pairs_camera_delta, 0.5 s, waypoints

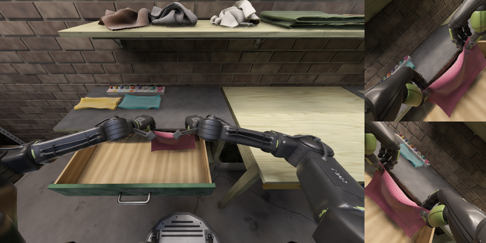R 35 52 596, -6 56 83, -25 -81 53, 0, tips 18 45 121, 22 61 126, 4 57 125, -13 53 122, -27 54 109. L -150 50 596, 5 54 84, -28 81 -51, 2, tips 16 -43 122, 19 -60 125, 4 -58 125, -13 -53 122, -28 -55 109. Base. Head 0 45. Camera 1279, 0 -71 -71

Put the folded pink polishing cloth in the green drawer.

R: position x=-1 y=+136 z=-17 rotation rx=-12.1 ry=+2.7 rz=-2.9 thumb thumb_x=+0 thumb_y=+20 thumb_z=-10 index index_x=-1 index_y=-18 index_z=-6 middle middle_x=+0 middle_y=-7 middle_z=-3 ring ring_x=+0 ring_y=+0 ring_z=+0 little little_x=+0 little_y=+0 little_z=+0 | L: position x=+0 y=+135 z=-17 rotation rx=-12.7 ry=-2.6 rz=+2.5 grip=-2 thumb thumb_x=+2 thumb_y=-21 thumb_z=-10 index index_x=+1 index_y=+17 index_z=-6 middle middle_x=+1 middle_y=+8 middle_z=-3 ring ring_x=+0 ring_y=+0 ring_z=+0 little little_x=+0 little_y=+0 little_z=+0 | base forward=+0 left=+0 turn_left=+0.0 | head pan=-0.1 tilt=+0.0
